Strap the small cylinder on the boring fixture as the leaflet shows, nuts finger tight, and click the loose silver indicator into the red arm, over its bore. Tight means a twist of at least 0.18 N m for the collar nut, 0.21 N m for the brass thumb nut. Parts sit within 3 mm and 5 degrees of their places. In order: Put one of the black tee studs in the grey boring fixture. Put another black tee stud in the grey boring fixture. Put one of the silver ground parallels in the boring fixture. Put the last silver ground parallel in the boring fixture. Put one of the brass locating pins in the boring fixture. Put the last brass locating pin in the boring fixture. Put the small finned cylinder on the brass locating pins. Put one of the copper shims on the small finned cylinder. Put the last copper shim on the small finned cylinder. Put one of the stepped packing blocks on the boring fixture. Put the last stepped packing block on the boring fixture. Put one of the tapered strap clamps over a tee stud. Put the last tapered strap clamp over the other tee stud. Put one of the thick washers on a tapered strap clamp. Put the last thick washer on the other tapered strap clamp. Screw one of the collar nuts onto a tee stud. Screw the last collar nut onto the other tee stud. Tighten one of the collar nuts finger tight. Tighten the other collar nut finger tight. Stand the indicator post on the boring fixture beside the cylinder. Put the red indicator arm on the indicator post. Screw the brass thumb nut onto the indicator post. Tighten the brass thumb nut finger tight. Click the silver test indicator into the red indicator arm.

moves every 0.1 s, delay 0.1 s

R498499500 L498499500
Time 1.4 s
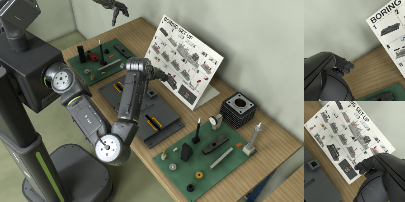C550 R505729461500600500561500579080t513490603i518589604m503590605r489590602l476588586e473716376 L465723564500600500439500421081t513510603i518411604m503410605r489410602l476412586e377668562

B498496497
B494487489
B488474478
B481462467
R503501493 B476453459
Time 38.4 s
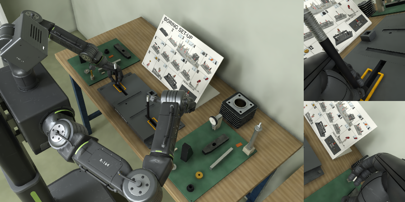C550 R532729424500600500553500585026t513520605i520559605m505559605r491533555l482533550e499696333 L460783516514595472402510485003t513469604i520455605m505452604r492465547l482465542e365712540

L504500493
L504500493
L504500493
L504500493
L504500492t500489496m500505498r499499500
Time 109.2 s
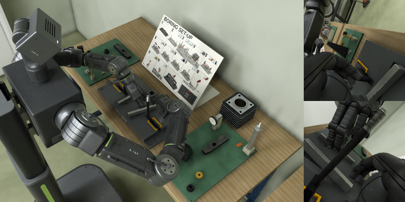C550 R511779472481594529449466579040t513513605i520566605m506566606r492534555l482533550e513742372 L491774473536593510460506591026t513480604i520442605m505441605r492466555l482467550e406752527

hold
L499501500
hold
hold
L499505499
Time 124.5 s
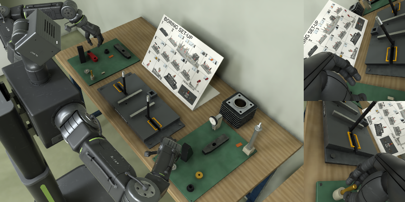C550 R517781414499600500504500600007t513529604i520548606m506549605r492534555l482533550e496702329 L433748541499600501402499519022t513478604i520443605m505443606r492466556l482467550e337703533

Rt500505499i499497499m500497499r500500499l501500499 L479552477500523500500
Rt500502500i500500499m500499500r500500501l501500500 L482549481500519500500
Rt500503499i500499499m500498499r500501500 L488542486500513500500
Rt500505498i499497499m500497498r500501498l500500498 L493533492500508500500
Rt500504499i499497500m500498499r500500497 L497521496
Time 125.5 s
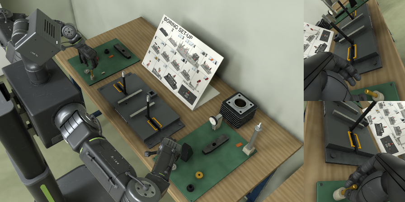C550 R517781414499600500504500600001t513531604i519545605m505546605r492534552l482533547e496702329 L426771533499600500411499546022t513478604i520443605m505444606r492466555l482467550e337705533

R500483499
R499477499
R499477500
R499480500i500498499r500501499
R499487500l500500499
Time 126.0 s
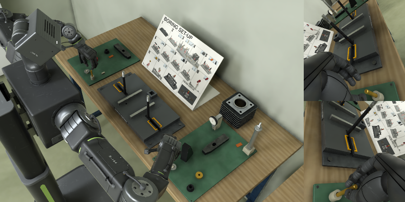C550 R517774414499600500504500600001t513532604i519545605m505546605r492534552l482534546e495699328 L426771533499600500411499546022t513478604i520443605m505444606r492466555l482467550e337705533

hold
Rt500504499
hold
Rr500500499
Ri499498499
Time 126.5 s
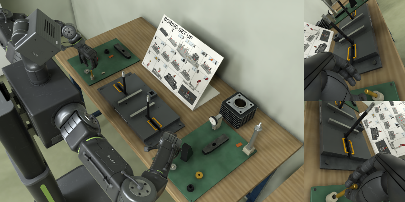C550 R517772414499600500504500600000t513532604i520545605m505546605r492535550l482534546e494698328 L426771533499600500411499546022t513478604i520443605m505444606r492466555l482467550e337705533

R499499500
R496495505500501500500t499504499
R492490513500502500500
R483482527500503500500
R475476540500504500500
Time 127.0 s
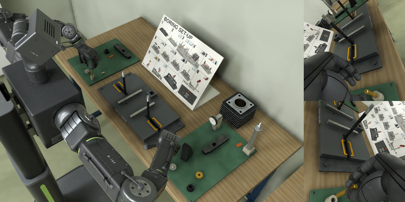C550 R515770417499600500505500600000t512532604i519544605m505546605r492535550l482534545e495699328 L426771533499600501411499546022t513478604i520443605m505444606r492466555l482467550e337705533

R468473551500505500500
R465473557501506500500e531549532
R463474561501506500500e537557545
R463475562502506501500e538560560
R462476563502506501500e538557575
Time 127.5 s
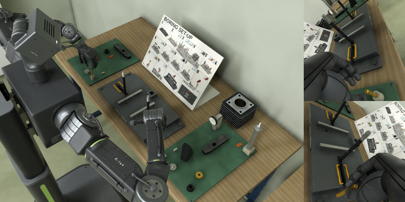C550 R502760438498600500512500599000t512532604i519544605m505546605r492535550l482534545e507718341 L426771533499600501411499546022t513478604i520443605m505444606r492466555l482467550e337704533

R461476563502506501500e537543585
R460476563501506500500e537521593
R460477563501506500500e533501597
R460482563501506500500e527483598
R461489562501506500500e518475595
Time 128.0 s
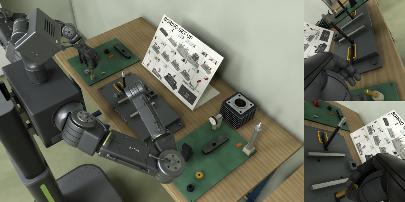C550 R487752463497600501520499598000t512532604i519544605m505546605r492535550l482534545e520727375 L426771533499600501411499546022t513478604i520443605m505444606r492466555l482467550e337704533

R463506558501507500500e510474585
R467524552501507501500e502479572
R473540542501506501500e497485557
R480549532501505501500e495489544
R487547519e495497528
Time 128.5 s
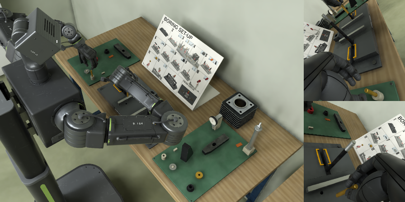C550 R475760483497600502528499596000t512532604i519544605m505546605r492535550l482534545e521719403 L425771533499600500411499546022t513478604i520443605m505444606r492466555l482467550e337704533

R493539509
R497525502501501500500
hold
hold
R500501499
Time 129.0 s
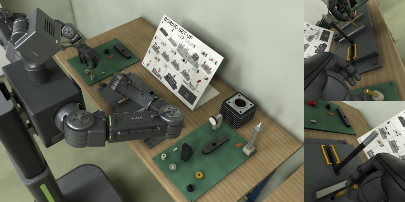C550 R473770486497600503530499595000t512532604i519544605m505546605r492535550l482534545e520720407 L425771533499600500411499546022t513478604i520443605m505444606r492466555l482467550e337704533

hold
hold
R500503499
R500507498
R499512498499500499500
R499513498
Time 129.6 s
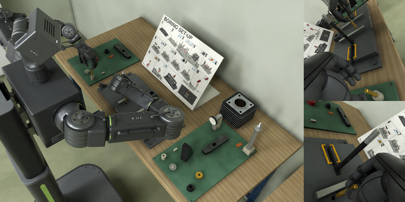C550 R473772486497600502530499595000t512532604i519544605m505546605r492535550l482534545e520722407 L425771533499600500411499546022t513478604i520443605m505444606r492466555l482467550e337704533

R499512499499500499500
R500510499
R500507499
R500505499
R499503499
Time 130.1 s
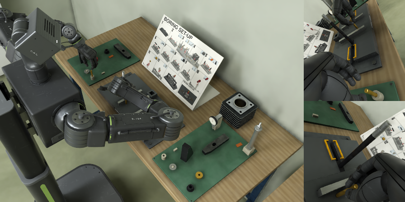C550 R473776486498600501530500595000t512532604i519544605m505546605r492535550l482534545e519724407 L425771533499600500411499546022t513478604i520443605m505444606r492466555l482467550e337704533

hold
hold
hold
R500502498
R500504498
R500508498
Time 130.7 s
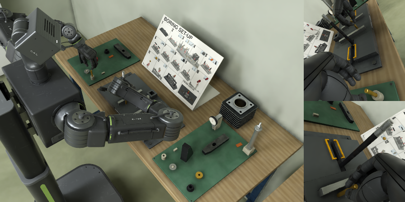C550 R473777486498600501530499595000t512532604i519544605m505546605r492535550l482534545e519725407 L425771533499600500411499546022t513478604i520443605m505444606r492466555l482467550e337704533

R500510499
R500511499
R500509499
hold
hold
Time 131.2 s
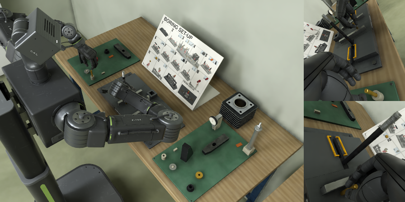C550 R473781486498600501530500595000t512532604i519544605m505546605r492535550l482534545e519727407 L425771533499600500411499546022t513478604i520443605m505444606r492466555l482467550e337704533

hold
R500500499
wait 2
R500500499500499500500t500502500m500499500 L500506499
Rt500501500i500501500m500500501 L500512499500500499500
Rt500499500m500501500 L500519499
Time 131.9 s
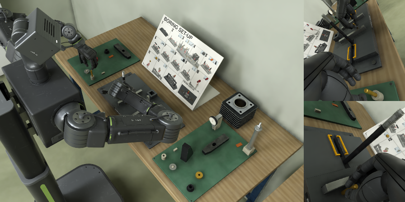C550 R473781486498600501529499596001t512532604i519544605m505547605r492535550l482534545e519727407 L425772533499600500411499546022t513478604i520443605m505444606r492466555l482467550e337704533

Rt500498500i500502500m500502500 L500522498t500499500i500502500m500504499
Rt500497499i500503500m500503499 L499522498t500496500i500504500m500506499
Rt500497500i500503500m500503500 L499519498m500506500
Rt500494500i500508500m500507500r500500502l500500501 L499512499i500504500m500505500
R499498498t501494500l500500502 Lt500497500i500504500m500504500
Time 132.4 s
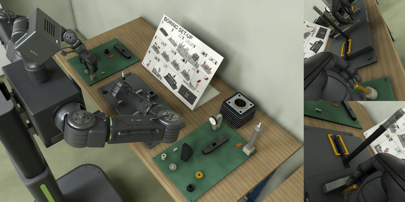C550 R473781486498600501529500596009t512528604i519549605m505551605r492535550l482534546e519727407 L425780533500600500411500546013t513474604i520447605m505450605r492466555l482467550e339706535

R499494498t501495500i500506500 L500502498i500504500m500503500
R500489498r500500502e502490502 Lt500497500i500504500
R500481499l500500501 Lt500497500i500504500
R500476499l500500501 Lt500497500
R500475499r500500502l500500501 Lt500499500i500499500m500501500
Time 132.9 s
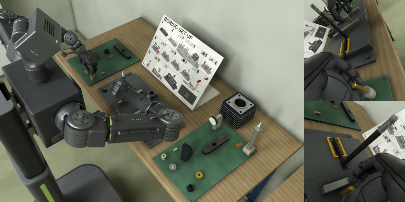C550 R473776486498600501529499596019t513523604i519555605m505555605r492535553l482534548e519724407 L425781533500600500411500546005t513470604i520453605m505453605r492466555l482467550e339707535

R500478499l500500501 Lt500496499i499502499m500503499r500500499
R500485499 Lt500499500i500501500m501500500r500500501
R500492499r500499501l501499502 Lt500499500i500501500m500501500r500499500
Lt500497499i500501500m500502499r500499498l500500499
Lt500496499i500502500m499503499r500500497l500500498
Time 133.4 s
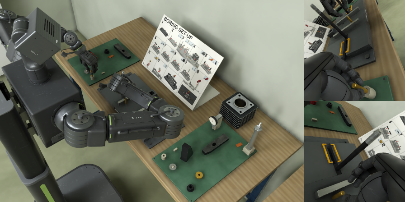C550 R473771486498600501529500596019t513523604i519555605m505555605r492534555l482533550e520721408 L425781533500600500411500546003t513469604i520453605m505454605r492466554l482467549e339707535

L500495499i500502499
L500491499r500500498l500500498
L500482499t500496499i499503499r500500498l500500498
L499477499
L499476499t500498500i499502500r500499498
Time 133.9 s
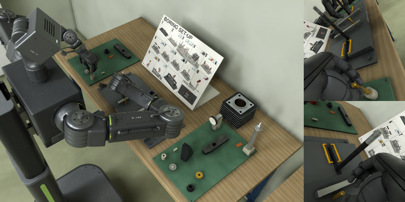C550 R473771486498600501529500596019t513523604i519555605m505555605r492534555l482533550e520721408 L425777533500600500411500546000t513468604i520454605m505456605r492466551l482467546e338705534

L500480499r500499499
L500487498t500497499
Li500503499
hold
Lt500498500i500502499m501501500r500500501
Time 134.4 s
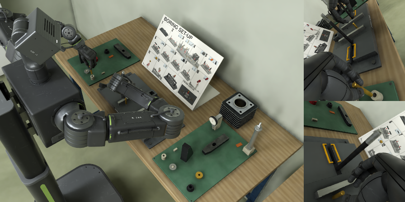C550 R473771486498600501529500596019t513523604i519555605m505555605r492534555l482533550e520721408 L425772533500600500411500546000t513468604i520454605m505456605r492465551l482467546e337704533

Lt500499500l500500501
Lm500501500
L500499499i500501500r500500501
Lr500500501l501500501
Lt500499500r500500502
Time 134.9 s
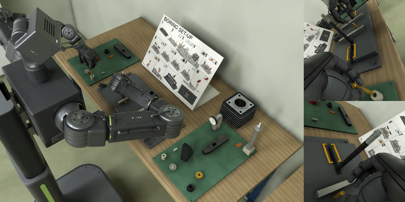C550 R473771486498600501529500596019t513523604i519555605m505555605r492534555l482533550e520721408 L425772533500600500411500546001t513469604i520454605m505456605r492465552l482467547e337704533

L501498499i499501500l500500501
Ll500500501
hold
Lr500501501
Ll500500501
Lt500499500m501500500
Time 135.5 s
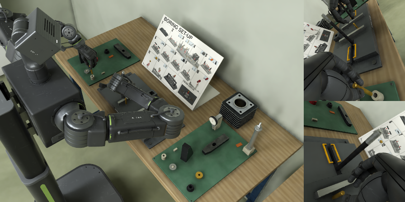C550 R473771486498600501529500596019t513523604i519555605m505555605r492534555l482533550e520721408 L426772533500600500411500546002t513469605i520454606m505456605r492466554l482467549e337704533

hold
R504497498t500493500i501507500m501507500 L501495498500499500500
R511494497501501500500t500488500i501513500m501513500 L503488496
R524489495503503499500t500483500i500517500m500517500 L508475493500497501500
R540484492504506498500 L514459488500495501500
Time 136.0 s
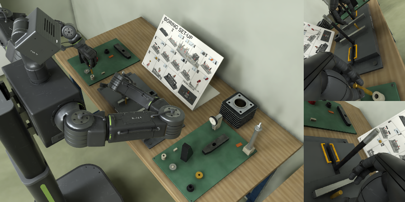C550 R477769485498600502531498595047t513510604i520569605m505569605r492534555l482533550e521720405 L427768532500600500410500544002t512469605i520454606m506455605r492466554l482467549e337704533

R554481489506508497500i500507500 L521447483499493501500
R564480487507510497500e508484453 L528441478499492501500i500500499
R570482486507510497500e505484453 L534443474499492501500
R572485487507510496500 L541448469499491502500
R573487487507510496500 L548456465499491502500i500501500e555510529
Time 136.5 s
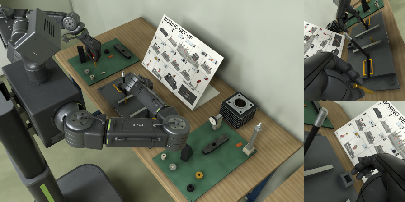C550 R502763482502599511542489590056t513505604i520573605m505573605r492534555l482533550e524714389 L439747524498600499406498535003t512469605i520453605m506455605r492466554l482467549e343705537

R573488487507511496500 L553464461499491501500e567508529
R574488486507511495500 L556471458500491501500
R574489486506511495500 L558475457500492501500m499501500
R573489486506511495500 L558476456499492501500
R573489486506510495500 L559477456499492500500e586490508
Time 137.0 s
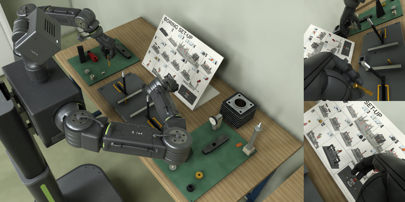C550 R528759478509598518552480583056t513505604i520573605m505573605r492534555l482533550e523712376 L459737510496600498403496525002t512469605i520453605m505455606r492466554l482467549e372708547

R573489486506510495500e498498489 L558478456499491500500e583476500
R573489486506511494500e498496490 L559480456499491500500e580467492
R572489487506511494500 L558489457499490500500e575466486
R572489487506511494500 L556503458499490501500e571473481
R572490487506511494500 L550522463499489501500e562490480
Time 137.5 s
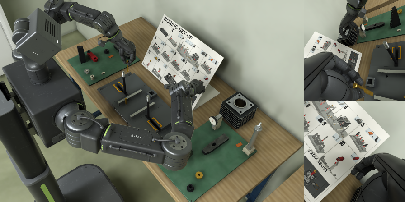C550 R559755473519595524562470572056t513505604i520574605m505573605r492534555l482533550e522711372 L484732492494600496401494512002t512469605i520454605m505456606r492466554l482467549e403698545

R572491488506511493500 L541541470499490500500e550506482
R572495488506511493500 L531557478499490500500
R571501489505511493500 L522567484499491500500
R566511489505510493500 L516570488499492500500
R558521491504509494500 L513568490499493500500
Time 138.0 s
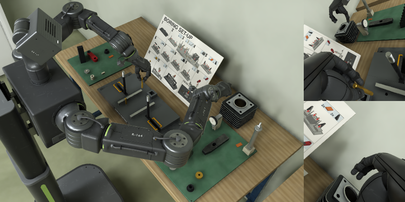C550 R585754469529592527568461562056t513505604i520574605m505573605r492534555l482533550e523712376 L495751485493600494400493501002t512469605i520454605m505456606r492466554l482467549e419704539

R543527493503507495500 L509560492499494500500
R526529496 L505548495
R512523498 L501534498
R503515500
hold
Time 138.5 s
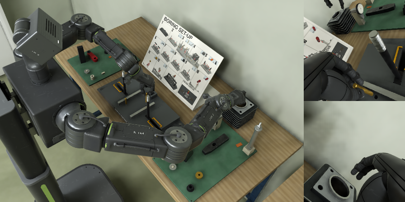C550 R597764467534590527570457556056t513505604i520574605m505573605r492534555l482533550e523718382 L498768482493600493400493496002t512469605i520454605m505456606r492466554l482467549e423715537

hold
hold
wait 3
L498500500
R496499501 L497500501
hold
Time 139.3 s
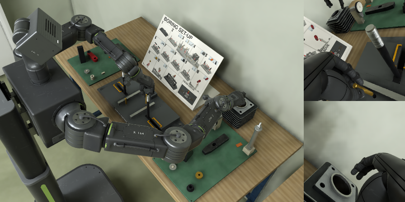C550 R597764468534590527570456556056t513505604i520574605m505573605r492534555l482533550e523719383 L498769483493600493400493495002t512469605i520454605m505456606r492466554l482467549e422715537

hold
hold
hold
L498504500501500498500
L498508500502500497500
L498513500504500496500
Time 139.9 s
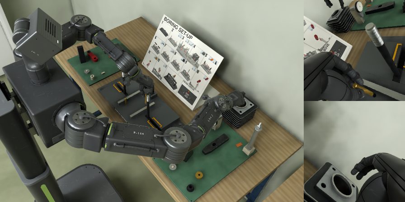C550 R597764468534590527570456556056t513505604i520574605m505573605r492534555l482533550e523719383 L498770483494600493400494495002t512469605i520454605m505456606r492466554l482467549e422716537

L498514500504500496500
L498513499
L499511500
L499508500
L499506500
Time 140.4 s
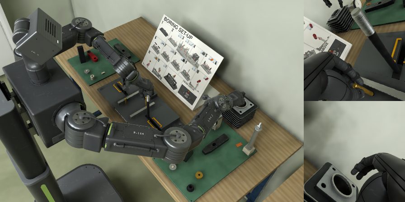C550 R597764468534590527570456556056t513505604i520574605m505573605r492534555l482533550e523719383 L498775483498600497400498495002t512469605i520454605m505456606r492466554l482467549e422719536

hold
hold
hold
hold
L498502500
L498504500
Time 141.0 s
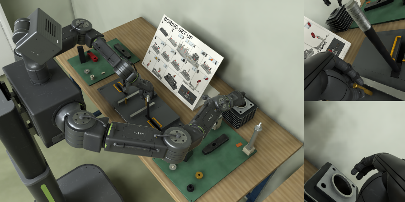C550 R597764468534590527570456556056t513505604i520574605m505573605r492534555l482533550e523719383 L498776483498600497400498495002t512469605i520454605m505456606r492466554l482467549e422720536

L499508500
L499510500
L499510500
L499509500
hold
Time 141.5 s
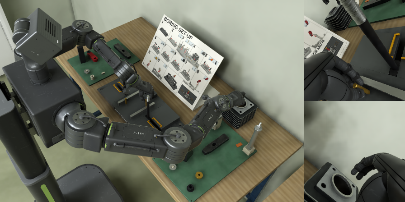C550 R597764468534590527570456556056t513505604i520574605m505573605r492534555l482533550e523719383 L498780483498600497400498495002t512469605i520454605m505456606r492466554l482467549e422722536

hold
hold
L498500500
hold
hold
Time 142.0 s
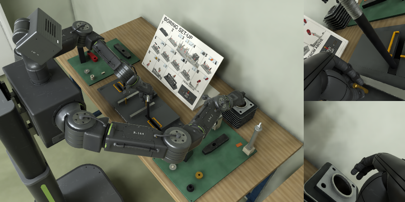C550 R597764468534590527570456556056t513505604i520574605m505573605r492534555l482533550e523719383 L498781483498600497400498495002t512469605i520454605m505456606r492466554l482467549e421723535

R498506501 L499500500500499500500t500499500
R499515501500501500500 Lt500501500i500501500
R499524501 Li500499500m500499500
R499528500t500505500i500495500m500497500 Lt500502500i500498500m500498500
R498527500t500507500i500493500m500495500 Lt500503500i500497500m500497500
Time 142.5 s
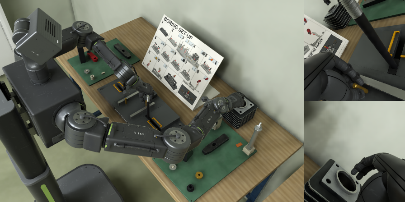C550 R597770468534590527571456556054t513506604i520573605m505573605r492534555l482533550e522722384 L498781483498600497400498494004t512470605i520453605m505455606r492466554l482467549e422723535

R498523500 L498499500t500503500i500496500m500496500
R498515500t500506500i500495500m500495500 Lt500507500i500492500m500490500
Ri500495500m500495500 Lr500500501l500500501
Rt500504500m500495500 Lt500504500
Rt500504500i500500501m500495500 L499499500
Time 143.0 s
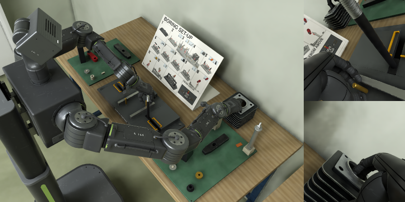C550 R597777468534590527571456556039t513514604i520565605m505565605r492534555l482533550e521726386 L498781483498600497400498494020t512477605i520445605m505445605r492466555l482467550e422723535

Rt500499500m500495500 L499495500
Rt500506500i499497500m500497500 L499489500
Rt501520496i499490498m500492497r500500498l500500498 L499481500
Rt502525493i499487497m500489496 L499475500
Rm500488496r500500497 L498475500
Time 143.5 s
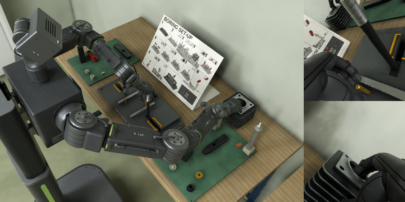C550 R597777468534590527571457556033t513517604i520563605m505563605r492534554l482533549e521726386 L498776483498600497400498494021t512478605i520444605m505444606r492466555l482467550e422721536

Rt502525493i499486498m500486496l501500498 L498478500
Rt502525493r500500498 L498485500
Rt502526492i499486497r500500498l501500498
Rt503529490i499485496m499486495r500500498l500500498
Rt503532488i499484495m499484494r500500498
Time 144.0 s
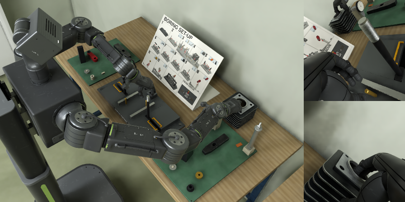C550 R597777468534590527571457556032t513517604i520562605m506562605r492534551l483533546e521726386 L498771483498600497400498494021t512478605i520444605m505444606r492466555l482467550e422718537

Rt503534487i498483496m499483494r500500498l500500498
R498497500r500500498
R498493500l500501498
R498487500r499501499e502493500
R498476500e504486497
R498466499e505480495
R497463499r500501499l500501499e504480494
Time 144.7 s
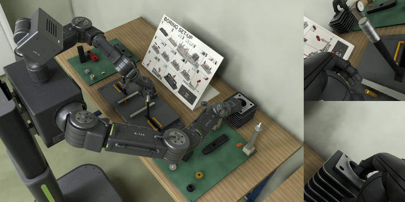C550 R597775468533590527571457556033t512516604i519562605m506562606r491534548l482534543e522723385 L498771483498600497400497494021t512478605i520444605m505444606r492466555l482467550e422718537

R496466499e503484495
R496475500e502492499
R496481500e501494499
Re500497499 L498499500
R497489499502500497500t506536486m498483492r500501500
